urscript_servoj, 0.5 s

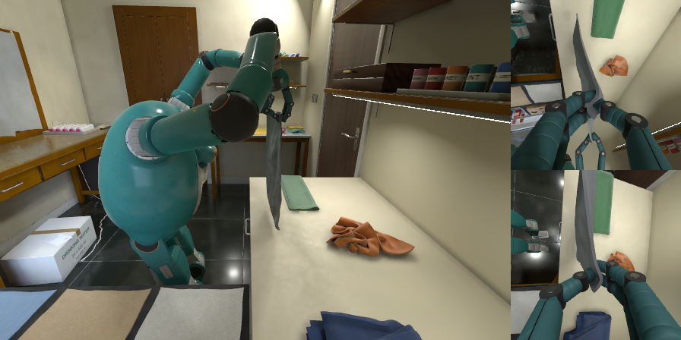R joints 95 71 -34 109 -73 105 -115, 408 -186 1245, 30 24 -92, 95 0 31, 0, tips 0 -7 145, 12 4 147, -12 6 148. L joints 152 70 -115 111 -39 48 50, 410 43 1242, 26 -53 -81, 95 1 31, 0, tips 0 4 145, 12 -5 147, -12 -1 145. Torso joints 483. Base. Camera 215 -911 1347, 15 92 -36, 99 -15 1
servoj([1.6649, 1.2373, -0.5997, 1.9054, -1.2694, 1.8287, -1.9995]) # right
rq_move(255) # right
set_thumb([0.000, -0.007, 0.145]) # right
set_index([0.012, 0.004, 0.147]) # right
set_middle([-0.012, 0.006, 0.148]) # right
servoj([2.6529, 1.2164, -2.0021, 1.9428, -0.6830, 0.8319, 0.8660]) # left
rq_move(255) # left
set_thumb([0.000, 0.004, 0.145]) # left
set_index([0.012, -0.005, 0.147]) # left
set_middle([-0.012, -0.001, 0.145]) # left
set_torso([0.483])
set_base([0.000, 0.000, 0.0000])

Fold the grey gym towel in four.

servoj([1.6628, 1.2392, -0.5988, 1.9051, -1.2699, 1.8284, -2.0006]) # right
set_thumb([0.000, 0.021, 0.127]) # right
set_index([0.012, -0.020, 0.133]) # right
set_middle([-0.012, -0.020, 0.133]) # right
servoj([2.6536, 1.2163, -2.0024, 1.9402, -0.6834, 0.8360, 0.8654]) # left
set_thumb([0.000, -0.024, 0.127]) # left
set_index([0.012, 0.020, 0.133]) # left
set_middle([-0.012, 0.017, 0.134]) # left
